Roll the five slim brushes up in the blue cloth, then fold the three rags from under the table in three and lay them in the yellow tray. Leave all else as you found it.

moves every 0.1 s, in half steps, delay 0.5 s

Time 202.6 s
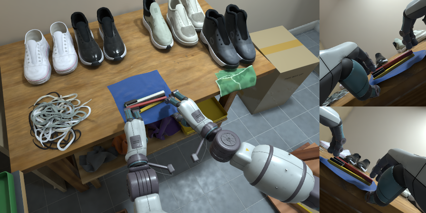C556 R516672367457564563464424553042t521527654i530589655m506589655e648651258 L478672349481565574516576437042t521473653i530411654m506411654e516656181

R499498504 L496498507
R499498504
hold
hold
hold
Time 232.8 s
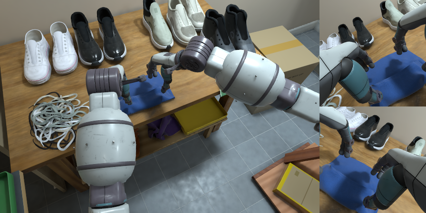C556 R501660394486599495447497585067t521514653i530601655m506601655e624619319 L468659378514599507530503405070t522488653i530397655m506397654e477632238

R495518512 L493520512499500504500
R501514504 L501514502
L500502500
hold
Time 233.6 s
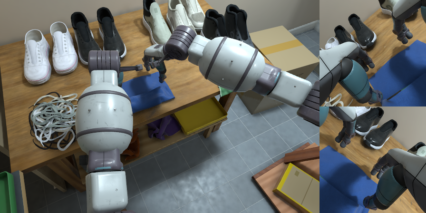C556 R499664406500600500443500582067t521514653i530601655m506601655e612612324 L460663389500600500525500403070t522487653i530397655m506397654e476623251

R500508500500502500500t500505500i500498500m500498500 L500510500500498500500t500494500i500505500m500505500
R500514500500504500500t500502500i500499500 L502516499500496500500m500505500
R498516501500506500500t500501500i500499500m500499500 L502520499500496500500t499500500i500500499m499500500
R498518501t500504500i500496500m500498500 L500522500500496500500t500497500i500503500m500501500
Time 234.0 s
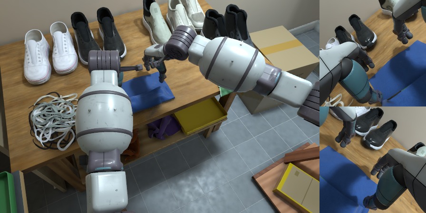C556 R499664406500600500443500582067t521514653i530601655m506601655e613612324 L460663389500600500525500403070t522487653i530397655m506397654e476623251

R500518500t500501500i500499500m500499500 L500522500t499500500i500502500m500501500
R502518499 L500520500t500499500i500501500m500501500e493498496
R502518499t500498500i500501500 L502520499t500495500i500503500m500502500e484494496
R499514498 L500516500t500499500i500501500m500501500e482494497
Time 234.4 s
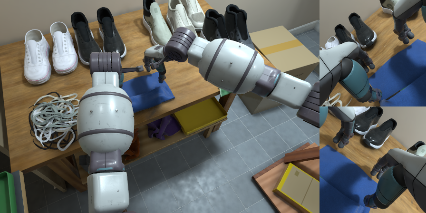C556 R499666407500600500445500583061t521518653i530599655m506599655e612612324 L460666389500600500527500404061t522482653i530401655m506401654e477624251

R499510498 L500512500t500496500i500503500m500502500e486494496
R500504500 Lt500502500i500499500m500501500e491496498
R501500502
Lt500502500
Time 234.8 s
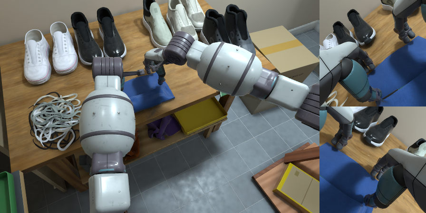C556 R499670407500600500446500584059t521519653i530598655m506598655e611613323 L460670389500600499528500404058t521481653i530403655m506402654e476624250

L500502500
hold
hold
R500502500 L500502500
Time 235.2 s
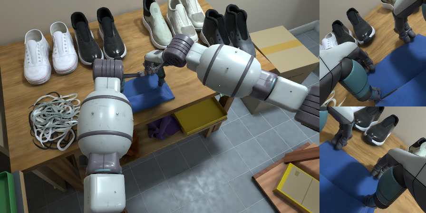C556 R499671407500600500446500584060t521518653i530598655m506598655e611614322 L460672389500600500528500404055t521479653i530404655m506403654e474623250

R500504500 L500504500
hold
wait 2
R500502500 L500502500
R500504500 L500504500
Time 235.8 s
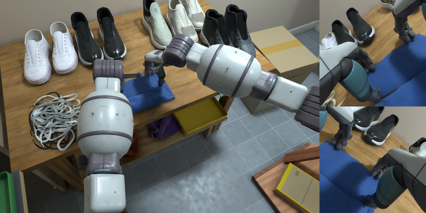C556 R499671407500600500446500584060t521518653i530598655m506598655e611614322 L460672389500600500528500404057t521481653i530403655m506403654e474623250

hold
hold
hold
R500502500 L500502500
R500504500 L500504500
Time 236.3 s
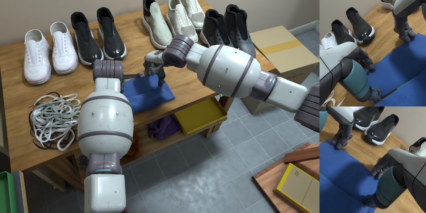C556 R499672407500600500446500584060t521518653i530598655m506598655e610614322 L460673389500600500528500404057t521481653i530403655m506403654e474623250

hold
Lm500499500
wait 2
R500504500 L500504500
Rm500499499 L500506500
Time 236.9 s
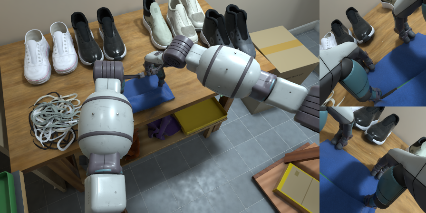C556 R499672407500600500446500584060t521518653i530598655m506598655e610614322 L460673389500600500528500404057t521481653i530403655m506404654e475623250

R500506500
hold
L500506500m500499501
Rm500501501
R501504502
R501504502495500497500 L500506500496500499500
R499504502493500496500i500499500 L501506502491500498500
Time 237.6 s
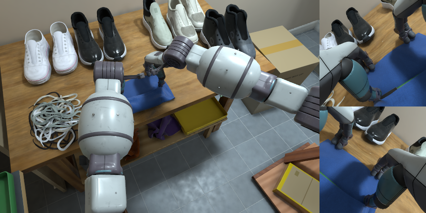C556 R499673406500600501446499584059t521518653i530598655m506597654e610614322 L460673389500600500528500404057t521481653i530403654m506403654e475624250

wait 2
Lm501499500
hold
R500506500t500502500i500498500m500498500 Lt500498500i500501500m500502500
R501506498t500505500i500495500m500495500 L501508498t500495500i500505500m500505500
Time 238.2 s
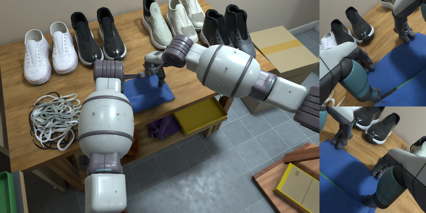C556 R499672407501600498446502584060t521518653i530598655m506598654e609614322 L460673389500600498528498404057t521481653i530403655m506403655e475623251

R501506498497500497500 L503508495497500497500
R501506496t500505500i500495500m500495500e499494504 L503508495495500497500t500495500m500505500
R500506494t500504500i500495500m500495500 L503508495t500496500i500505500m500505500
R502506493t500504500i500495500m500495500 L505508494t500496500m500505500
R503506495498500499500t500504500i500495500m500495500 L504508493t500496500i500505500m500505500
R503506495497500497500t500504500i500495500m500495500 L502508493496500499500t500496500i500505500m500505500
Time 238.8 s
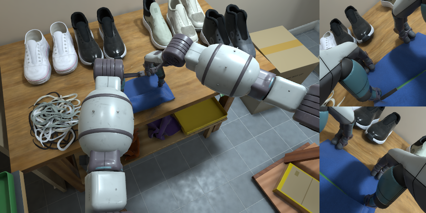C556 R499672406501600498446502584056t521520653i530597655m506596654e609613322 L460673389500600498528498404054t521479653i530404654m506405654e475623251

R502506493t500504500i500494500m500495500 L503508495t500496500m500505500
R502506493t500504500i500494500m500495500 L505508494496500499500t500496500i500505500m500505500
R503508495498500499500t500504500i500494500m500495500 L505508494t500495500i500505500m500505500
R503508495496500499500t500504500i500494500m500495500 L504508493496500499500t500495500m500505500
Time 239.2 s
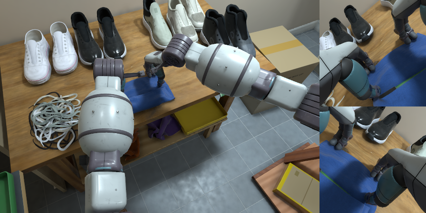C556 R499672405502600497446503584044t521526653i530592655m506588654e610613323 L461673388501600497528496404042t521473653i529408655m506412654e475623250

R502506493t500505500i500494500m500495500 L504508493t500495500i500505500m500505500
R502506493497500497500t500505500i500494500m500495500 Lt500496500i500505500m500505500
R503506495t500505500i500494500m500495500 L503508495t500495500i501505500m500505500
R501506496t500505500i500494500m500495500 L502508493496500499500t500495500i501505500m500505500
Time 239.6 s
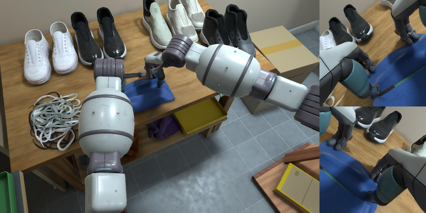C556 R500672404502600497446504584034t522530653i529586655m506582654e610613323 L462673387501600495529495404032t522468653i529412655m506419654e475623250

R503506495t499505500i500494500m500495500 L504508493t500495500i500505500m500505500
R502506493498500499500t499505500i500494500m500495500 L505508494t499495500i500505500m500505500
R503506495t500505500i501494500m500495500 L503508495496500499500t499495500i500505500m500505500
R503506495497500497500t500505500i501494500m500495500 L503508495t500495500i500505500m500505500
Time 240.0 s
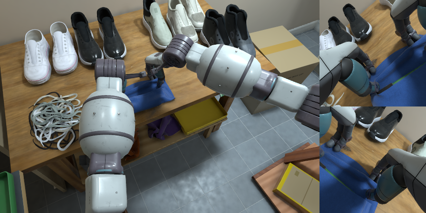C556 R500672403503600495446506584022t522536653i529580655m506576654e611613323 L462673386501600495529495404021t522463654i529417655m506425654e475624250

R501506496t500505500i500494500m500495500 L503508495t500495500i500505500m500505500
R500506494t500505500i500494500m500495500 L502508493498500499500t500494500i500505500m500505500
R502506493t500506500i500494500m500495500 L502508493t500494500i500505500m500505500
Rt500506500i500494499 Lt500494500i500505500
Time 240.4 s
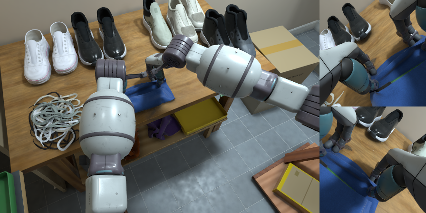C556 R500672402503600494446506584010t521541653i529573655m506570655e611614323 L463673385502600494529494404010t522457654i530423655m506430655e475624249

Ri500496498 Lt500494499i500505500
Rt501510497i499492497m500496498 Li500506500
Rt501515495i499489496m500495497 Lt500492497i500505498m500502498
Rt502519493i499486495m501493497 Lt501485495i500508496m500504498
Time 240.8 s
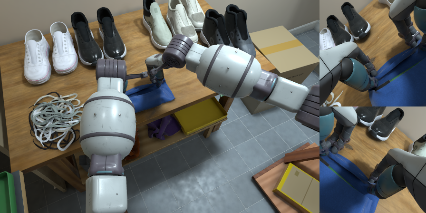C556 R501672401504600493446508584000t521547654i530566656m506564655e611614322 L464673384502600492529492405000t522451654i530430655m506437655e475624249

Ri499486495 Lt501481493i499511495m500505497
hold
Rm500495497
hold
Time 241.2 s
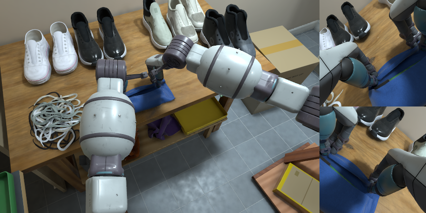C556 R501672400504600493446508584000t521547655i530565655m505562655e611614322 L464673384502600492529492405000t522450655i530433656m506439655e475624249

R500504500 L499508498
R500502500 L499504498
R500498500502500501500 L499500498500500500500
R502492499 L499494498502500501500
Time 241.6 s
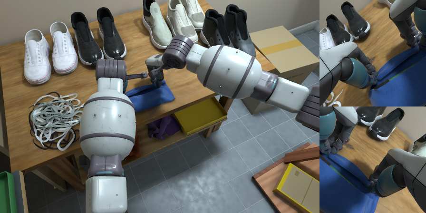C556 R501672400504600493446508584000t521547654i530564655m506560655e611614322 L464673384502600492529492405000t521448654i530432655m506441654e475624249

R502486499505500503500 L499488498505500503500
R501484498508500506500 L501488498509500503500
R503490495511500507500 L501492496511500503500
R505494494511500507500 L502494493514500504500
R503492495513500509500 L503488495516500504500
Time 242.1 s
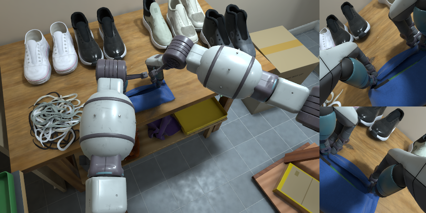C556 R501672400504600494446507584000t521547654i530564655m505560654e612614322 L464673384502600493529492404000t521447653i530431655m506441654e475624248

R504492493513500509500 L504494493514500504500
R504492493513500509500 L500494494514500504500
R503494495511500507500 L501496496511500503500
R501498498506500505500 L501496498509500503500
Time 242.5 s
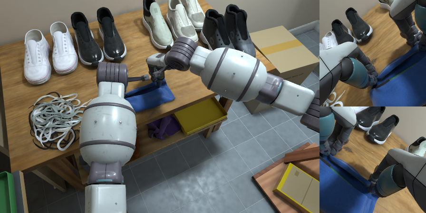C556 R501669400499600501446498584000t521547654i530564655m505560654e617617321 L464670383499600501529501404000t521447654i530432655m506441654e474627243

R501500498502500501500
hold
hold
R500502500
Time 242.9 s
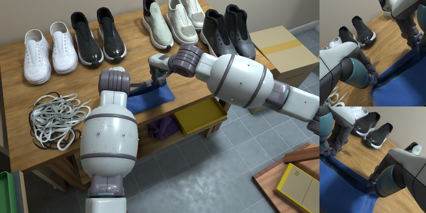C556 R501667399493599511447487584000t521547654i530564655m505560654e622620318 L464668382497599511529512405000t521447654i530432655m506441654e474631237

hold
hold
hold
L502502499
hold
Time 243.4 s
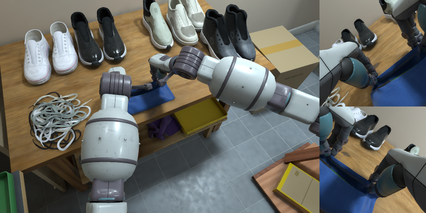C556 R502667399493599512447486584000t521547654i530564655m505560654e623620318 L464668382496599513528514405000t521447654i530432655m506441654e474631236

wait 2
R497502505 L497502505
R495502510 L495502510
R492500515e492490509 L492500515
R491500519 L491500517
R492500521 L491502519
R491500519 L492500521
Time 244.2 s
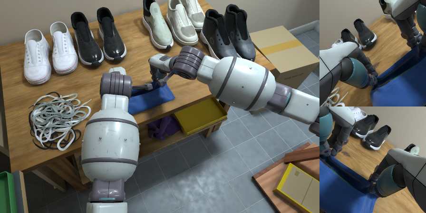C556 R502667399493599512447486584000t521547654i530564655m505560654e622620318 L464668383496599513528514405000t521447654i530432655m506441654e474631237

R491500519 L489500520
R491502519 L489500520
R489502520 L489500520
R489500520 L492498521
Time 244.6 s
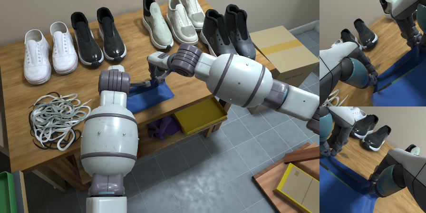C556 R500667402493599512447486583000t521547654i530564655m505560654e621619319 L463668386496599513528514405000t521447654i530432655m506441654e474630239

R491496519 L491498519
R493496517502500501500 L491496517
R497492509506500505500 L495492510507500502500
R500488500511500507500 L500488500512500505500
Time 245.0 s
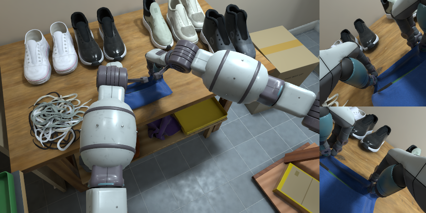C556 R498667406493599512447486584000t521547654i530564655m505560654e617617320 L461668390496599513528514405000t521447654i530432655m506441654e475628243

R506486492513500509500 L503488491514500506500
R507482488513500509500 L505480488516500506500
R507482488513500509500 L506484486516500504500e495518462
R506486486513500509500 L506486486516500504500
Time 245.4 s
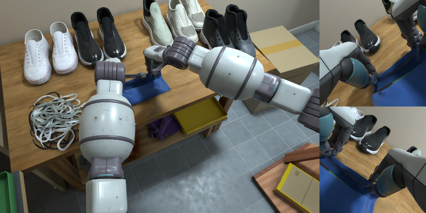C556 R496666411491599513447484583000t521547654i530564655m505560654e614615322 L459667395496599515528515405000t521447654i530432655m506441654e475625247

R508488485513500509500 L506490486516500504500
R510488484513500509500e531518485 L506490486514500504500
R508488485514500511500 L507490483514500504500
R507488483513500509500 L508488485516500506500
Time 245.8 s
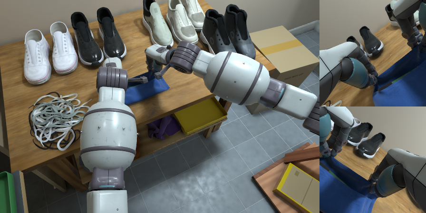C556 R497662409486596523448473581000t521547654i530564655m505560654e619619319 L460663393492596525528527408000t521447654i530432655m506441654e475630240

R506492486510500505500 L507494488512500505500
R503492491507500504500 L503494491507500502500
L501496498504500501500
R502502499
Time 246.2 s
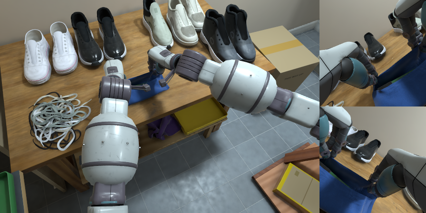C556 R498659406480593531450463578000t521547654i530564655m505560654e624622316 L461661390490593534527536411000t521447654i530432655m506441654e475633235

hold
hold
hold
hold
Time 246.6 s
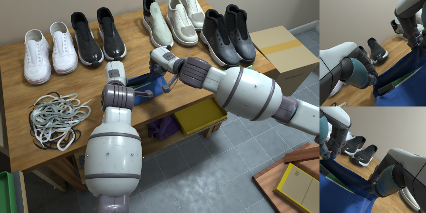C556 R499657404476590537452456576000t521547654i530564655m505560654e628626312 L462659388487590542526544414000t521447653i530432655m506441654e477637229

hold
hold
hold
hold
hold
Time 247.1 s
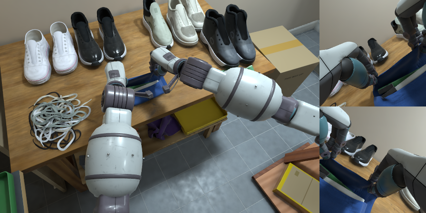C556 R499657404477590537452456576000t521547654i530564655m505560654e628626312 L462659388487590542526544414000t521447653i530432655m506441654e477637229

R503502495503500503500 L503500495502500501500
R504502493506500505500 L503500491507500502500
R507504488510500505500 L506502486511500503500
R506500486513500509500 L507500483514500504500
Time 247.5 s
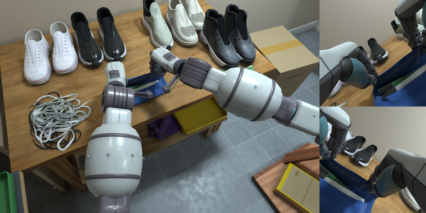C556 R499657404477590537452456576000t521547654i530564655m505560654e628626312 L462659388487590542526544414000t521447653i530432655m506441654e477637229

R509506481514500511500 L509502481516500504500
R509506483513500509500 L509504481516500506500
R508506485513500509500 L509504483516500506500
R507508483513500509500 L509504481514500506500
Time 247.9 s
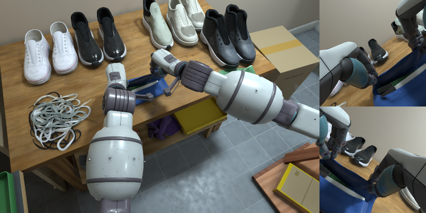C556 R500658403475588540453453574000t521547654i530564655m505560654e629628310 L462659387486588545525547415000t521447653i530432655m506441654e478638227

R509512481513500509500 L509506481514500504500
R509510481515500508500e505528453 L509506481516500504500
R507510483516500510500 L509508481516500506500
R507510483513500509500 L507508481514500506500
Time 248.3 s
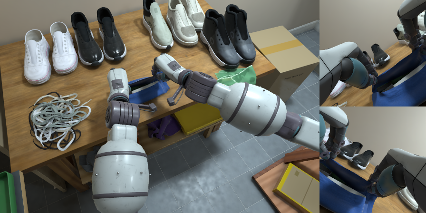C556 R501658400469582548456443570000t521547654i530564655m505560654e632633303 L464659384484582554523557421000t521447653i530432655m506441654e482642220

R508512485511500507500 L508508485511500503500
R505506490508500506500 L503504491509500502500
L503502495
hold
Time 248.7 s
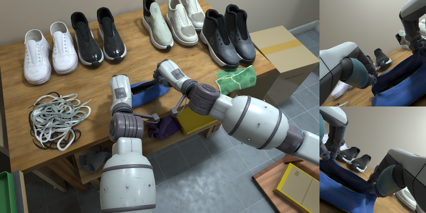C556 R503660396464575556459434563000t521547654i530564655m505560654e633639293 L466660380482575563522566428000t521447653i530432655m506441654e489647213

hold
hold
hold
hold
